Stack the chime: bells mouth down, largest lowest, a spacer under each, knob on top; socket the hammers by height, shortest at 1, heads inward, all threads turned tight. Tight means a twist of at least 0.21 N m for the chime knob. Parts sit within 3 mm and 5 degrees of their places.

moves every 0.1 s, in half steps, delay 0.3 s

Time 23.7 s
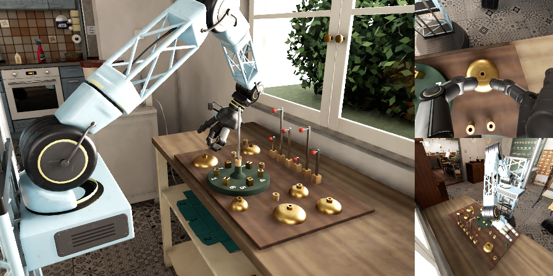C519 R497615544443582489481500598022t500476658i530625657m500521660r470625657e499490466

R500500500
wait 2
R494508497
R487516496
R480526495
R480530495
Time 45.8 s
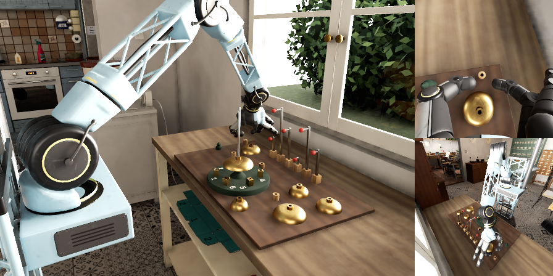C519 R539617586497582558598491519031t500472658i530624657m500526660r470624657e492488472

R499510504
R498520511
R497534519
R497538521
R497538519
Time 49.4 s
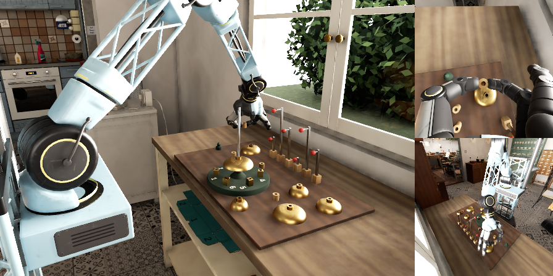C519 R533600575496581559598491518012t500480657i530598675m500515659r470601674e483471458

R477418422500498503500r500496501
R480418419
R481424417
R482430413497500503500
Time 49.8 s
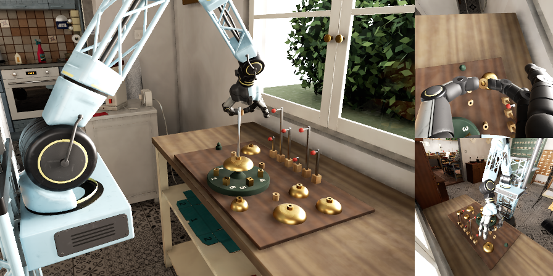C519 R529585562496581559598491518012t500480657i530595676m500515659r470598675e474461448

R488442407
R493456398497500503500
R499468395
R500476397497500503500
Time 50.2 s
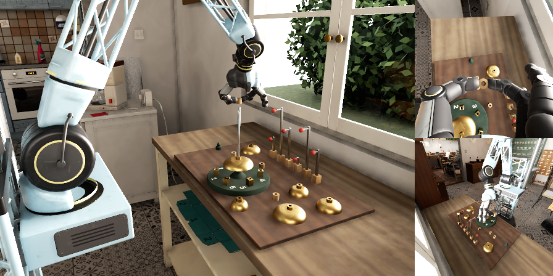C519 R524568543495581559598492518012t500480657i530595676m500515659r470594676e458448432

R499482415
R500488441
R501494466
R502498483
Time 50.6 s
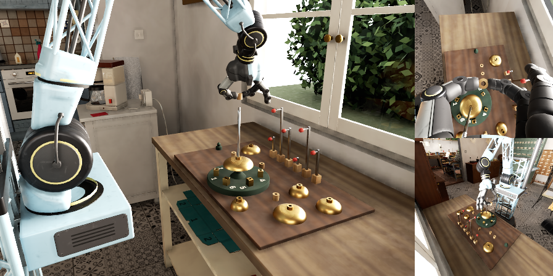C519 R524562525495581558598493518012t500480657i530595676m500515659r470594676e451445424

R501500493497500500500
R500500497
hold
hold
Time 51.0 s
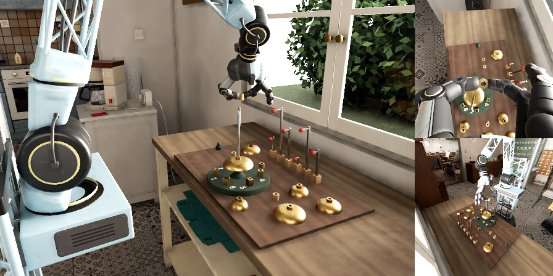C519 R524560516494581558598494518012t500480657i530595676m500515659r470594676e447443421

hold
hold
hold
hold
R500500492
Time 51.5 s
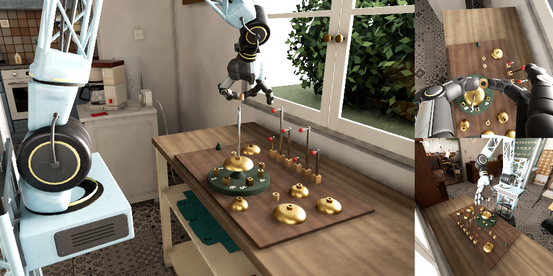C519 R524560516494582557598494518012t500480657i530595676m500515659r470594676e447443421

R498500482
R493498466
R488500454
R488502445
R491502448
R494506462
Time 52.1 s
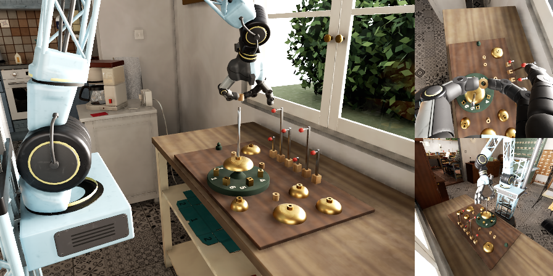C519 R523560512495582557598494518012t500480657i530595676m500515659r470594676e443442419

R496510475
R498514487499498501500
R498514496
R499512499
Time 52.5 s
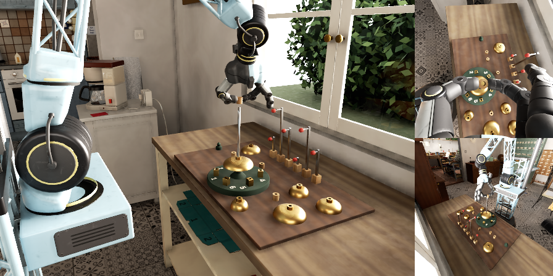C519 R521561503495582557598494518012t500480657i530595676m500515659r470594676e440441417

R499506499
hold
R500502500
hold
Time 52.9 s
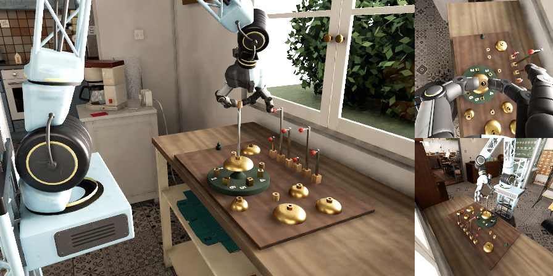C519 R521564501494582557598494519012t500480657i530595676m500515659r470594676e441442417

hold
Rt500511495m500481490
hold
hold
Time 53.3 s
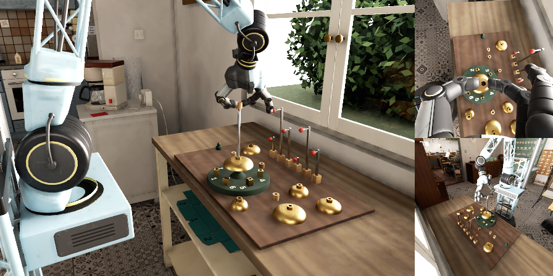C519 R521564501494582557598494519012t500480657i530595676m500515659r470594676e442442417

R500504500
R500512500
R500530500
R500550500
R500568500
R500580500503500500500
R499586499508500500500
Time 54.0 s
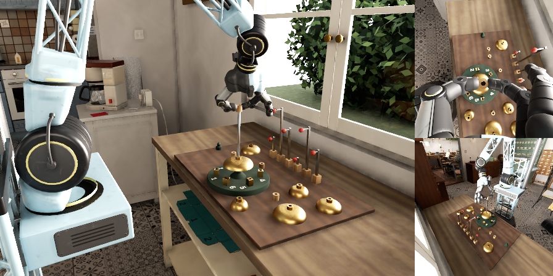C519 R521569501494582557598495519012t500480657i530595676m500515659r470594676e445442418

R500588500514500502500
R500586500520500502500
R501584499520500502500
R499574499517500502500
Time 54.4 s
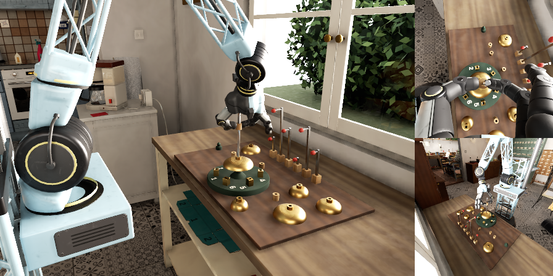C519 R521586502493579561598494519012t500480657i530595676m500515659r470594676e458446420

R499562499510500501500
R497546500506500500500
R500532500503500500500
R500518500
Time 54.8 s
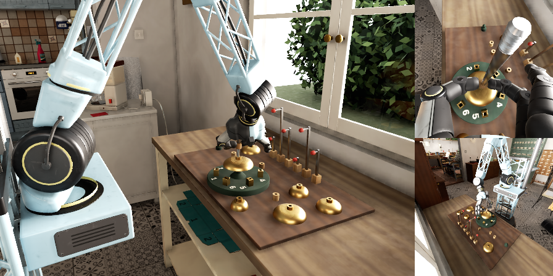C519 R521601502492572569598494518012t500480657i530595676m500515659r470594676e475454418

R499510501
hold
hold
R500502500
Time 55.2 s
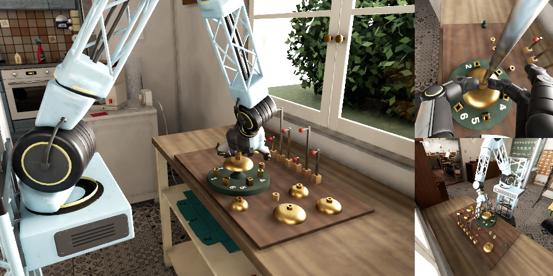C519 R521606502492571570598493518012t500480657i530595676m500515659r470594676e480457418

hold
hold
Rt500506498m500490495
R500500497t500501500m500499500
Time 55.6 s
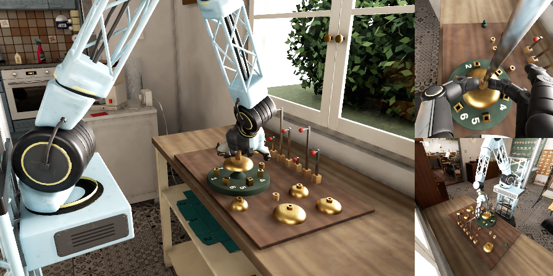C519 R521606502492571570598493518012t500480657i530595676m500515659r470594676e480457418

Rt500499500m500500501
Rm500500499
Rt500499500m500500499
Rt500499500i500502499m500500499r500502499
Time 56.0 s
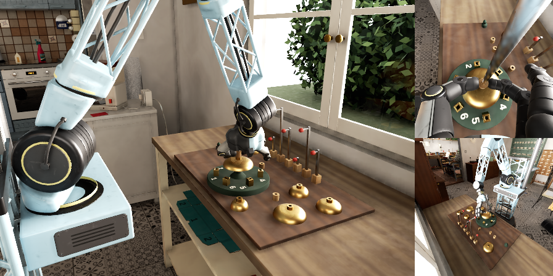C519 R521606501492571570598493518015t500479657i530595676m500517660r470594676e480457418

Rt500494500i500505497m500505499r500506498
Rt500490500i500516492m500509499r500517491
Rt500492500i500517490m500509500r500520489
Rt500497501i500516490m500504501r500519488
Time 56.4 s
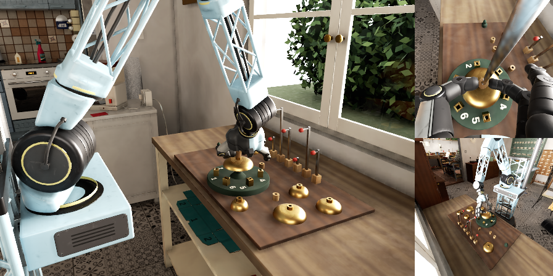C519 R521606501492571570598493518019t500477657i530597675m500519660r470597675e480457418

Rt500501501i500514489r500513490
R500498500t500506501i500512491m500497501r500509492
R500494497t500503500m500499500
R502488486t500505499i500501499m500495498r500504497
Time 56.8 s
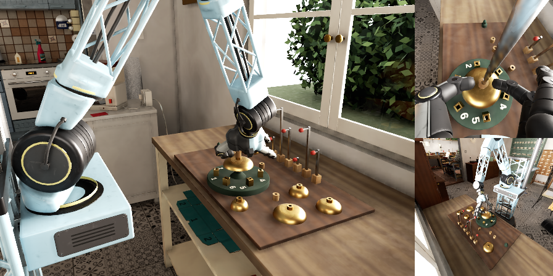C519 R521606501492571570598493518033t500470658i530617663m500526660r470620661e480457418

R507480469t500500499i500500499m500498500r500505496
R518480448499502501500t500499500i500501499m500499500
R528488428496504502500t500503499i500498502m500494498r500499500
R539500413496504502500t500500501i500501499m500499500r500501499
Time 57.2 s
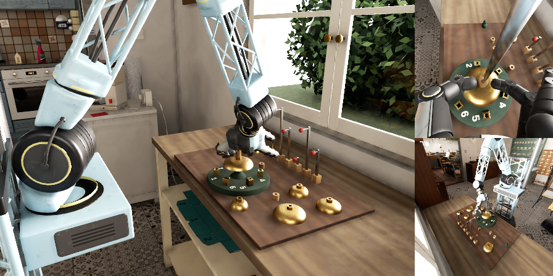C519 R521603499492571570598493518024t500475657i530623659m500523659r470623659e478455417

R546510406494506503500t500501500m500499500
R551518403492508503500t500501500m500502501r500503497e514508485
R551524403490508502500t500501500m500501501r500505496e517510496
R553528404490510502500e521512498
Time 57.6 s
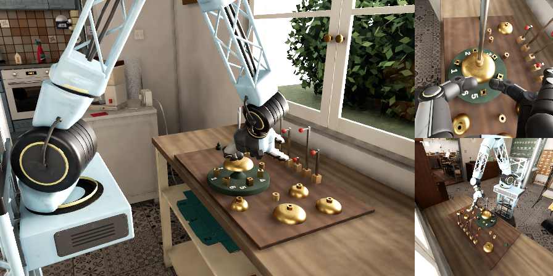C519 R527602485493572569599494516022t500475658i530623658m500520659r470620661e476454413

R556528404490510502500e525516496
R557530403489512503500e529518492
R556532404489514503500e531520496
R553530413489514503500e530518497
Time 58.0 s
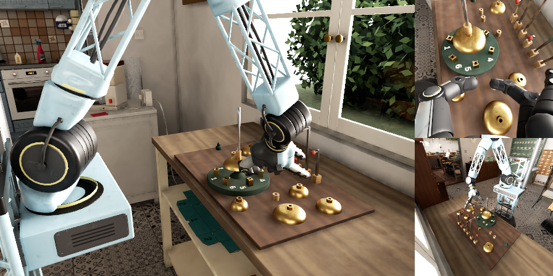C519 R539608463497576565600497509022t500476658i530625657m500521660r470623659e481457410

R544526429490510502500
R530518449492508500500
R519512468494506500500
R509504484
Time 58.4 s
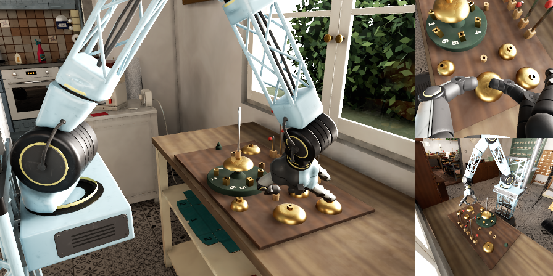C519 R550614445500580560600500500022t500476658i530625657m500522660r470624658e488461409

R505502494
hold
hold
hold
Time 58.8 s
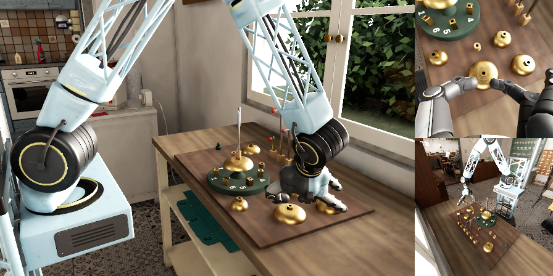C519 R553615441501582558600500498022t500476658i530625657m500522660r470624658e489462408

hold
R499506507
R501516514
R501526523
R501530525
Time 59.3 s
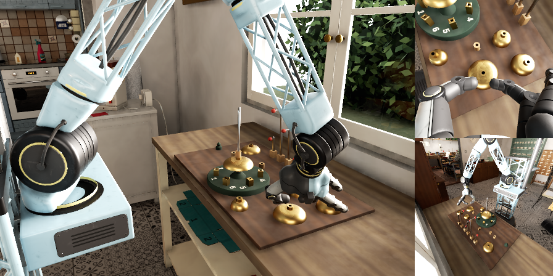C519 R553616441501582558600500498022t500476658i530625657m500522660r470624658e489462408

R499526521
R501518514
R500510506
R500506503
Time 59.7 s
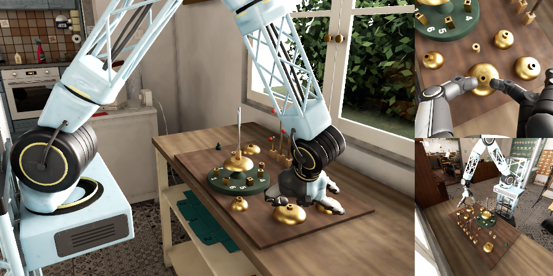C519 R553621446501582558600500498022t500476658i530625657m500522660r470624658e493465409

hold
hold
R500500500
hold
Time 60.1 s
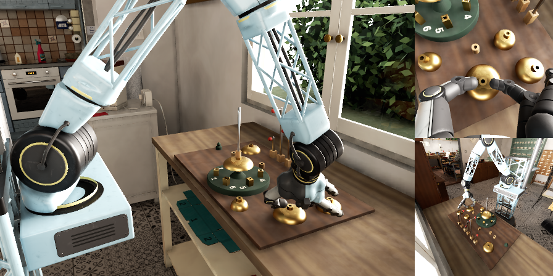C519 R553623447501582558600500498022t500476658i530625657m500522660r470624658e494466409

hold
Rt500503500m500497500r500501499
R500502500t500505500m500495500
Rm500495500
Rt500504500m500495500
Rt500503500m500495500
Rt500498500m500495500
Rt500499500m500499500
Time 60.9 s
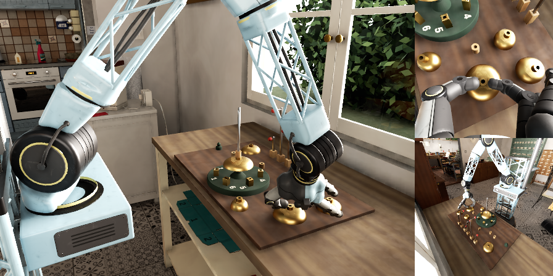C519 R553623447501582558600500498013t500480658i530625657m500517660r470623659e495466409

Rt500503498i500498502m500495497r500501499
Rt500506497i500495504m500491495r500497502
Rt500509495i500493506m500488492r500493506
Ri500492506r500492506
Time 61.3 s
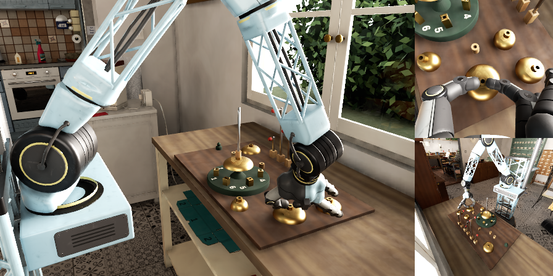C519 R553623447501582558600500498010t500480658i530624657m500514660r470622659e495466409

R500498500t500510495i500492506m500486492r500494505
R500496500i500492506r500495504
R500494500i500492505r500494504
R500494500t500509495i500492505r500497502
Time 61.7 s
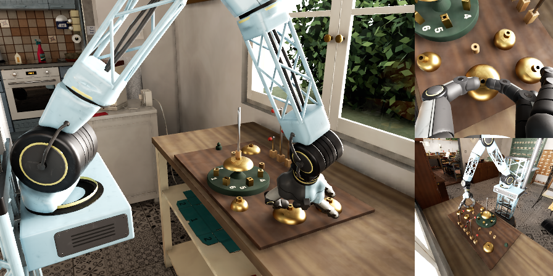C519 R553623447501582558600500498010t500480658i530615664m500514660r470613667e495466409

R500494500i500492505
R500492500i500492504r500502498
R499490499i500492504
R499492499i500493504
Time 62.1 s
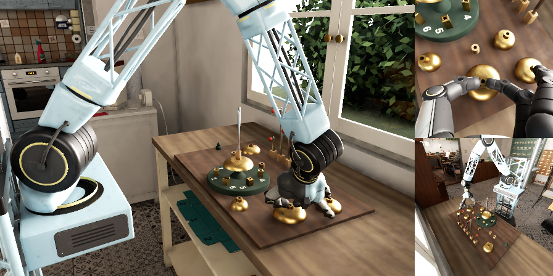C519 R553622447501582558600500498010t500481658i530606670m500514660r470605672e494466409

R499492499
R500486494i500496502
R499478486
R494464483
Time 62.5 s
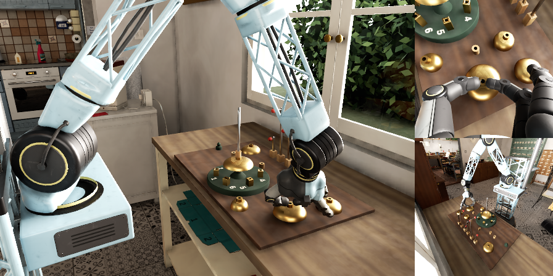C519 R553621446501582558600500498010t500481658i530597675m500514660r470602674e493465409

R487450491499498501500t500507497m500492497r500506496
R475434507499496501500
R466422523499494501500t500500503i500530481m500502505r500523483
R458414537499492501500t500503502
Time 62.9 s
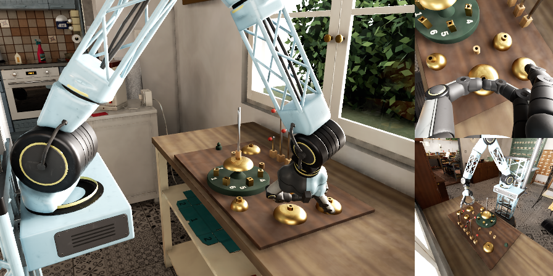C519 R552614444501582557600500498000t500486655i530595676m500505655r470602674e488461409

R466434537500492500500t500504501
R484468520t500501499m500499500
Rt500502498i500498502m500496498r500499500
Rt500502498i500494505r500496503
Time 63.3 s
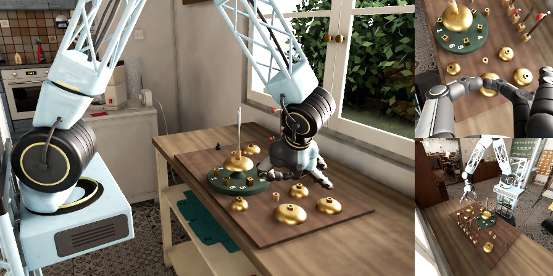C519 R544599450499582557600500503000t500487659i530622659m500507660r470622659e473452412

R501504499500502500500t500502499i500495504m500498499
R505514494500504500500t500497499i500499500m500505500r500501500
R512534487500508500500t500492500i500505496m500512501r500503497
R523558478500514500500t500490500i500506495m500514500r500504497
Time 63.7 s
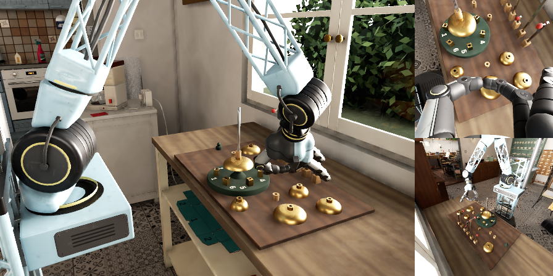C519 R544598450498582557600500503000t500487658i530619662m500506660r470620660e472452412

R527570473500518500500
R524564474500518500500
R518548481501514499500i500503498
R511528488
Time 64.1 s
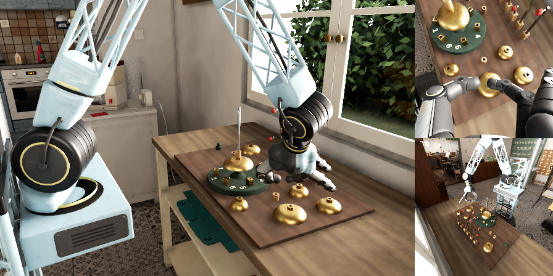C519 R548608447503582557600500494018t500478658i530623659m500519660r470625657e480456410

R505516494500504500500i500502498
hold
R500502500
hold
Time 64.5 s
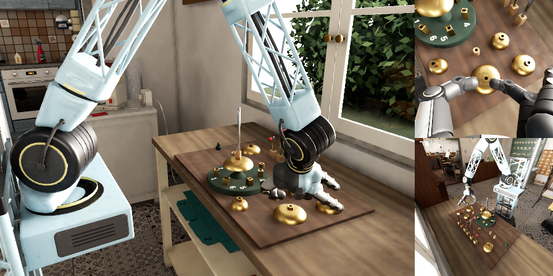C519 R551615444507582557599500488022t500476658i530625657m500521660r470624657e486460408

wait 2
R503508503
R507518504
R510528509
R509532511501502499500
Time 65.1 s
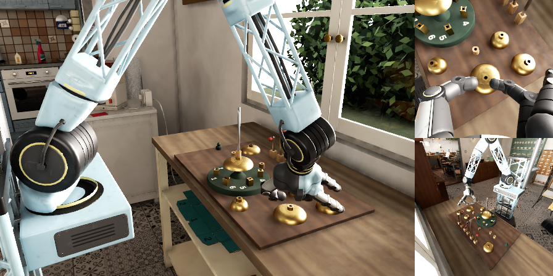C519 R551616444507582557599500488022t500476658i530625657m500521660r470624657e487460408

R507526510
R504518504
R503508503499500499500
hold
